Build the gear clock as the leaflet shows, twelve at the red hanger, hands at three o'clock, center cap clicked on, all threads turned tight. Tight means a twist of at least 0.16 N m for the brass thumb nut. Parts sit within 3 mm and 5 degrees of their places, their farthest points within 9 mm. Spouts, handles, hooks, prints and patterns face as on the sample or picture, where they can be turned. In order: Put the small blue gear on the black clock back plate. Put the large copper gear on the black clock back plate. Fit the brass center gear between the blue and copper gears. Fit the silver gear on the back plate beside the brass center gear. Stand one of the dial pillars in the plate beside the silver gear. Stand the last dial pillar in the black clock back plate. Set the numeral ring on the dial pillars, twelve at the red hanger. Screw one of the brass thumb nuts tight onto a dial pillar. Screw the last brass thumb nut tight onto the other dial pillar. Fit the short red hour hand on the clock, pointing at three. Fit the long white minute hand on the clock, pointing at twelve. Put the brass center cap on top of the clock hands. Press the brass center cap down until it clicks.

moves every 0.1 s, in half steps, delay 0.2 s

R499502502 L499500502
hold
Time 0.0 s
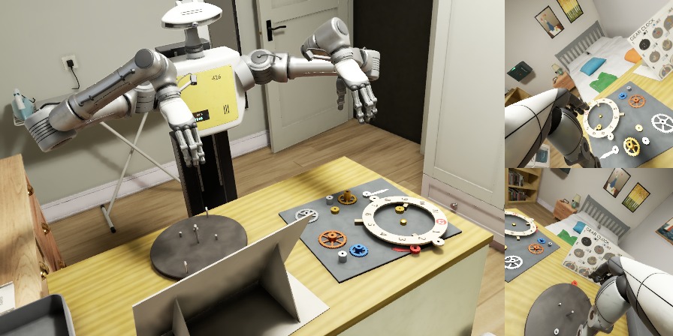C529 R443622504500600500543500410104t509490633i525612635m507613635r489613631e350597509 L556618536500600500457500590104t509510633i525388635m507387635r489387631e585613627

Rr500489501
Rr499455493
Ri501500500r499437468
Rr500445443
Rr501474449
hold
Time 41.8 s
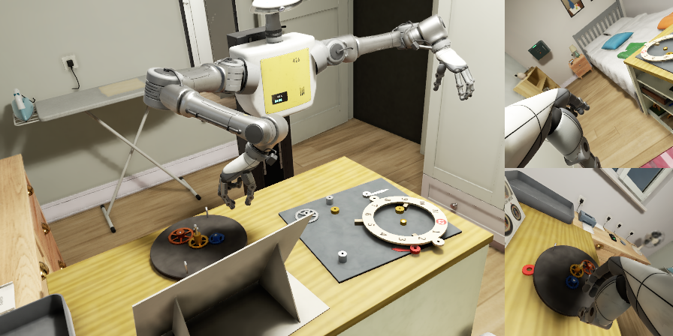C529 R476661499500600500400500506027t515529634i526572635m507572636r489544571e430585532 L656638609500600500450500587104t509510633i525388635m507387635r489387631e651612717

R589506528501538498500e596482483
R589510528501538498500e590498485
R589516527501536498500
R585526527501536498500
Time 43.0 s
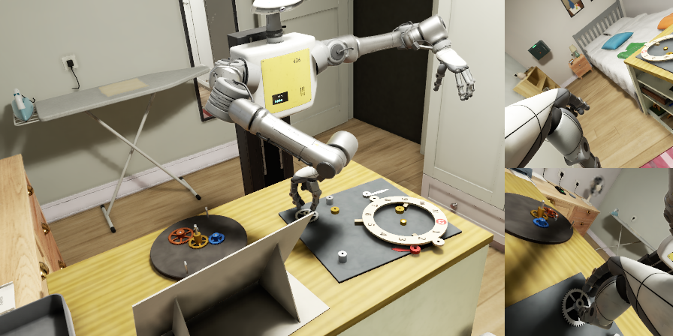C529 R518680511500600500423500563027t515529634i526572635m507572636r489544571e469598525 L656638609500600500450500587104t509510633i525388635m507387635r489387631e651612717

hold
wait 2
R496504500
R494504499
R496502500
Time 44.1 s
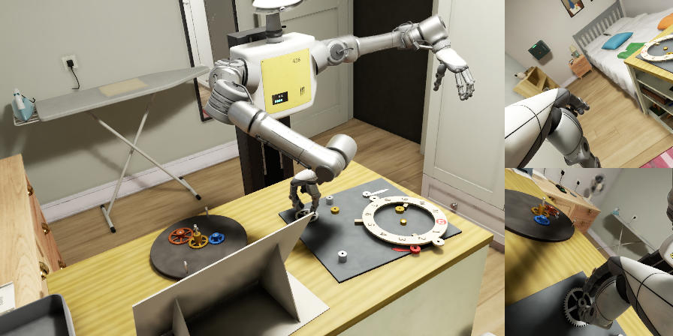C529 R518681511500600500423500563027t515529634i526572635m507572636r489544571e469598525 L656638609500600500450500587104t509510633i525388635m507387635r489387631e651612717

R497518501
R496512503
hold
hold
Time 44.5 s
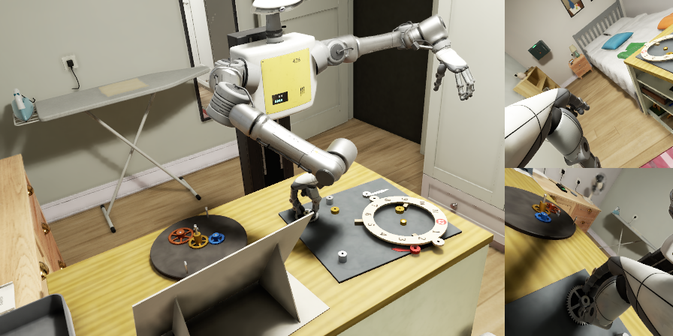C529 R518684511500600500423500563027t515529634i526572635m507572636r489544571e469600525 L656638609500600500450500587104t509510633i525388635m507387635r489387631e651612717

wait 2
Rt501503500i500496500m500496500
Rt501505500i500495500m500495500
Ri500495500m500494500
Rt501504500i500495500m500494500
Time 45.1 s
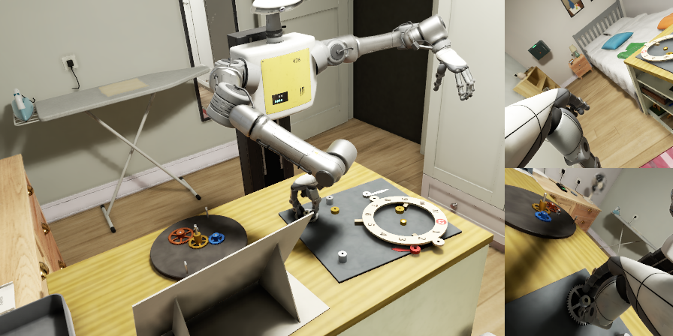C529 R518684511500600500423500563023t515530634i526570636m507570636r489544571e469600525 L656638609500600500450500587104t509510633i525388635m507387635r489387631e651612717

Rt501504500i500495500m500494500
Ri500494500m500494500
Rt500499500i500494500m500499500
Rt500503499i499498499m500498498
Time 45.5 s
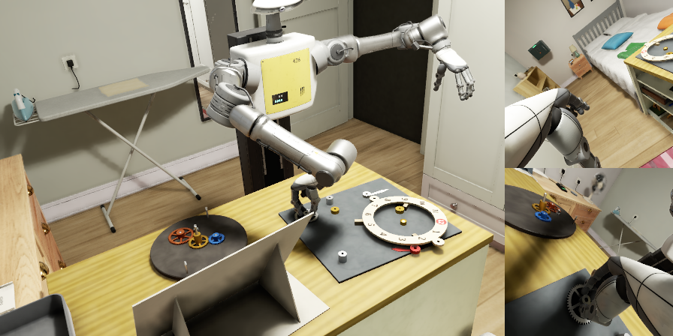C529 R518684511500600500423500563013t516535634i526564636m507563636r489544571e469600525 L656638609500600500450500587104t509510633i525388635m507387635r489387631e651612717

Rt501509497i499498498m500497497r500500498
Rt501512497i499498498m500496498r500500497
R497490501t501509498m500497499r500500497
R493468501501502498500t500507498r500500497
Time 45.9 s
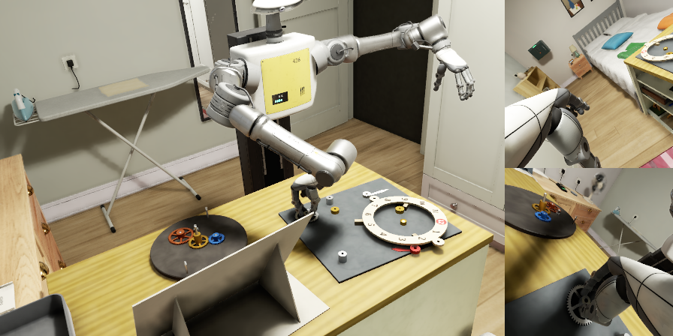C529 R518684511500600500423500563011t516535634i526563635m507562635r489544570e469600525 L656638609500600500450500587104t509510633i525388635m507387635r489387631e651612717

R478450500501508498500t500507498i499496499m499495498r500500497
R453442497500518500500t500507498r500500497
R434446494500526500500t500508498r500501497e435458505
R419460493500532500500t500509497i499495498r500501497
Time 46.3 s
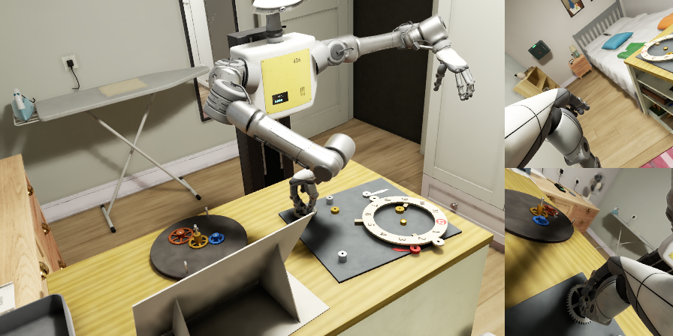C529 R515677511501600500425501566011t516536634i526563635m507562635r489544566e463595525 L656638609500600500450500587104t509510633i525388635m507387635r489387631e651612717

R411476491502536501500t501510497m500495498r500501497
R409486490502538501500t500510497r500501497
R409492490500536500500t500510497i499494498
R408496492500536500500t500510497r500501499
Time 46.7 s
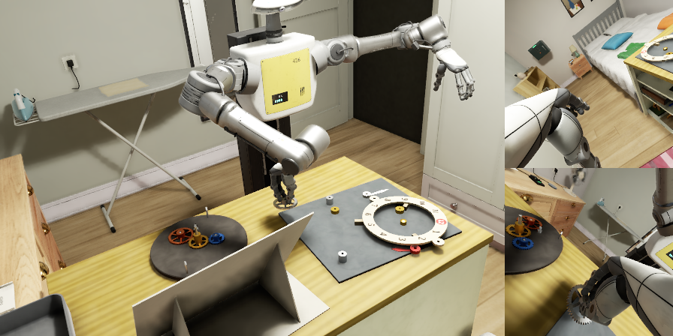C529 R498669509501600500443500582010t516536634i526563635m506562635r489545562e445590527 L656638609500600500450500587104t509510633i525388635m507387635r489387631e651612717

R407498494502536501500t500510497
R406500491502536501500t500510497
R408502492500536500500t500510497
R408502492500536500500t500510497e436492531
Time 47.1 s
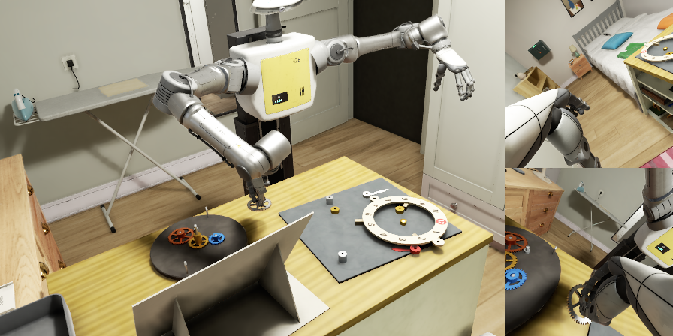C529 R479668507501600500467500594010t516536634i526563635m506562635r489546561e427589533 L656638609500600500450500587104t509510633i525388635m507387635r489387631e651612717

R410502493500534500500t500510497
R410502493500534500500t500510497
R408504492500536500500t500510497i499495499
R408506492500536500500t500510497
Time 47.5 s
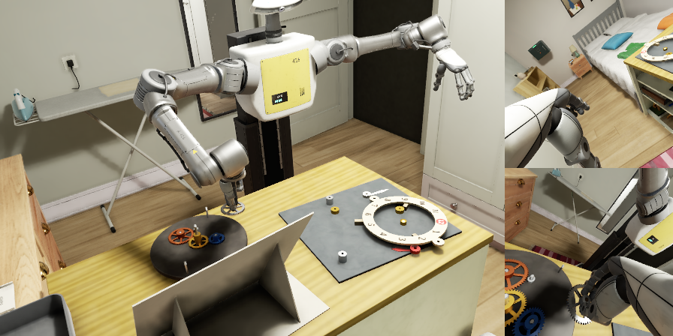C529 R460668505501600500493500600010t516536634i526563635m506562635r489546561e412589540 L656638609500600500450500587104t509510633i525388635m507387635r489387631e651612717

R411512494500532500500t500510497
R422522495499526502500t500510497
R442530496499518502500t499510497
R467536499t499510497
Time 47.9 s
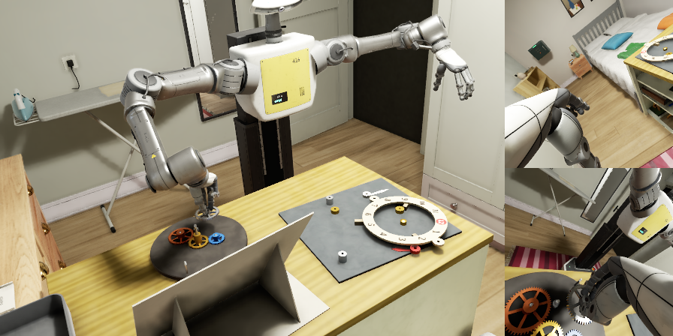C529 R441670503501600500518500598010t516536634i526563636m506562635r489546561e403590546 L656638609500600500450500587104t509510633i525388635m507387635r489387631e652612717

R488530501500502500500t499510497
R497516501t499510497
Rt499510497
Rt499510497
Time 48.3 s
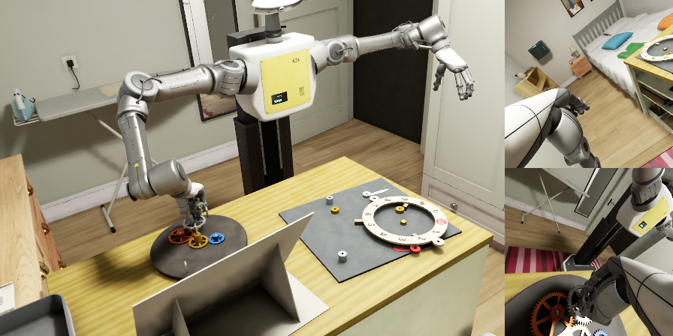C529 R434676503501600500524500597010t516536634i526563636m506562635r489546561e402592547 L656638609500600500450500587104t509510633i525388635m507387635r489387631e652612717

Rt499510497i499494498
Rt499510497
Rt499510497
R503500504t499510497
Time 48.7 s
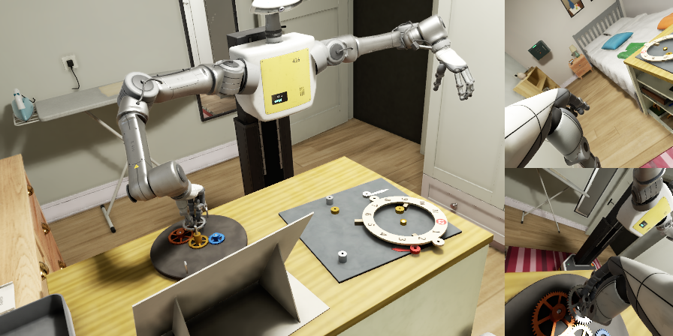C529 R434676503501600500524500597010t516536634i526563636m506562635r489546561e402592547 L656638609500600500450500587104t509510633i525388635m507387635r489387631e652612717

Rt499510497
Rt499510497
R501500503t499510497
Rt499510497
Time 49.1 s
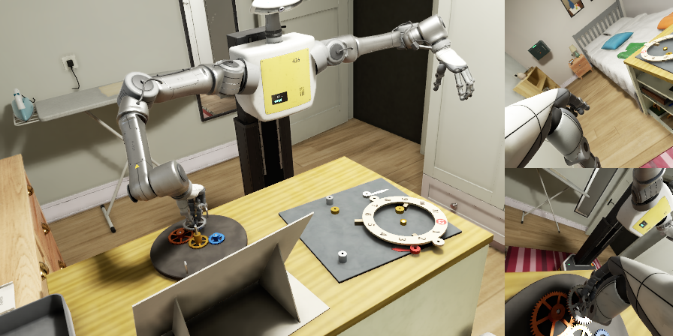C529 R435676503501600500524500597010t516536634i526563636m506562635r489546561e402592547 L656638609500600500450500587104t509510633i525388635m507387635r489387631e652612717

Rt499510497
R500500500500498500500t499510497
R501500498500494500500t499510497
R501504498t499510497
R500508500t498510497
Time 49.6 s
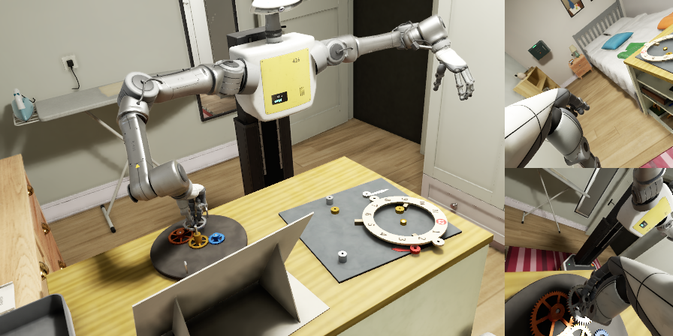C529 R435676502501600500522500598010t516536634i526563636m506562635r489546561e402592546 L656638609500600500450500587104t509510633i525388635m507387635r489387631e652612717

R499510502t498510497
R498510504t498510497
R501510503t498510497
R501510503t498510497
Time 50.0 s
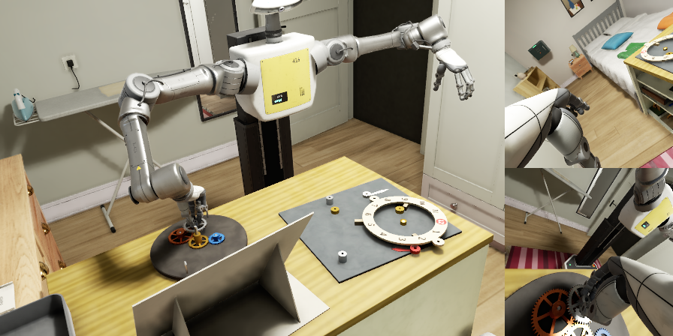C529 R435678502501600500521500598010t516536634i526563636m506562635r489546561e403593546 L656638609500600500450500587104t509510633i525388635m507387635r489387631e652612717

R501508503t498510497
R499508502t498510497
R499510502t498510497e506496496
R501510503t498510497
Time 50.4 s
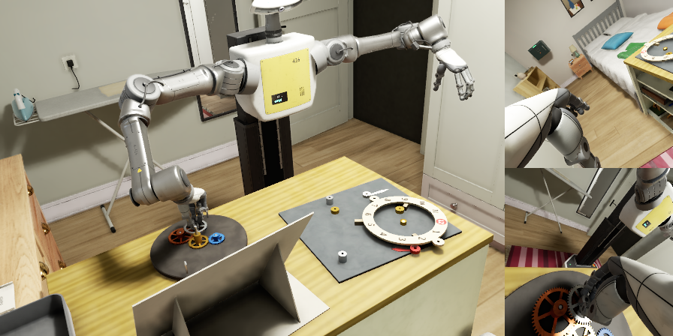C529 R435680502501600500521500598010t516536634i526563636m506562635r489546561e403594545 L656638609500600500450500587104t509510633i525388635m507387635r489387631e652612717

Rt498510497
Rt498510497m500496499
R499500502t498510497
Rt498511497
Rt498510497
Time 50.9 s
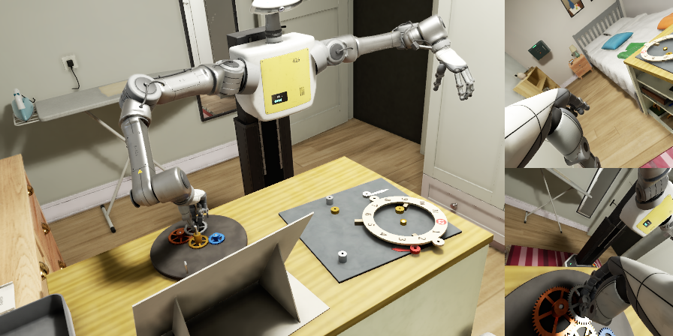C529 R435680502501600500521500598010t516536634i526562635m506561635r489546561e404594545 L656638609500600500450500587104t509510633i525388635m507387635r489387631e652612717

Rt498510497
Rt498510497
Rt498510497
Rt499506499i499497499m500498499
R501500503497500501500t500501500i500499500m500499500
Rt500499500i500501500m500501500
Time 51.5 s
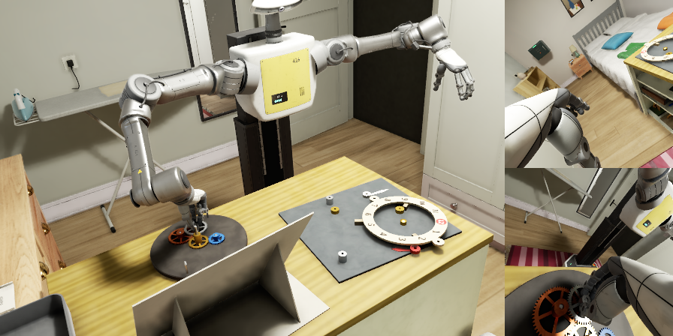C529 R435680502501600500521500598010t516535634i526562635m506562635r489546561e404594545 L656638609500600500450500587104t509510633i525388635m507387635r489387631e652612717

hold
Rt500500499i500501500m500501500
Rt500499500i500502500m500502500
Rt499496500i500505500m500505500
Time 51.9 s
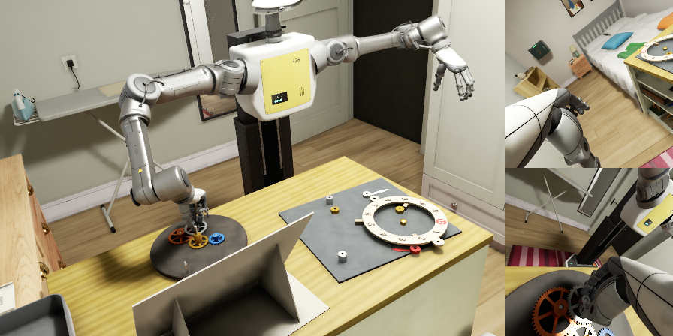C529 R435680502500600499521501598014t516534634i526564636m506563636r489546561e403593545 L656638609500600500450500587104t509510633i525388635m507387635r489387631e652612717

Rt499492500i500511499m500512499r500498505
R501490503i500509500m500509500r500499506
R505470503t499497500i500505500r500499506
R523458507r500499506
R553458515t500501500
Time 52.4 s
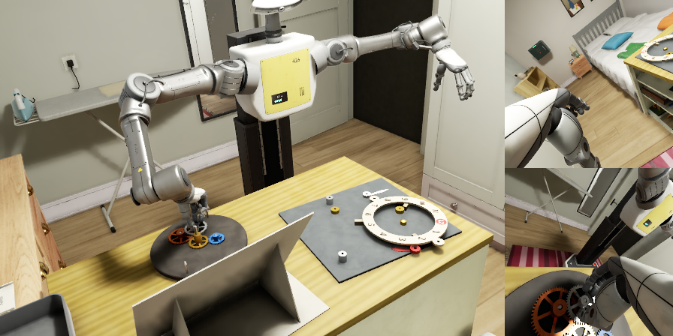C529 R435677502500600499521501598031t515526634i526574635m506573635r489545566e403592546 L656638609500600500450500587104t509510633i525388635m507387635r489387631e652612717

R581468522t500501500r500499503
R601482526502502501500
R609494528r500500501
R612500527e543496472
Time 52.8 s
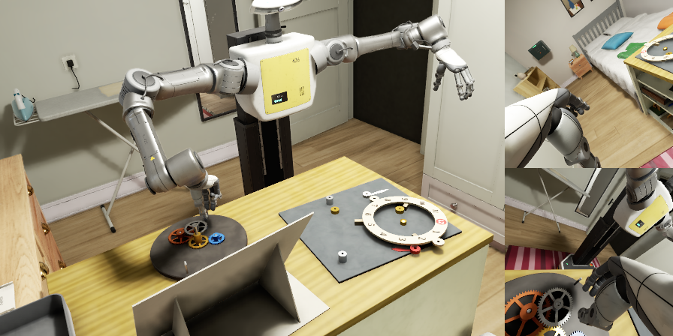C529 R451670506500600499521501598030t515527634i526574635m506574636r489543571e405590544 L656638609500600500450500587104t509510633i525388635m507387635r489387631e652612717

R609500528e548494470
R611500528499502497500
R611500528
R609502528
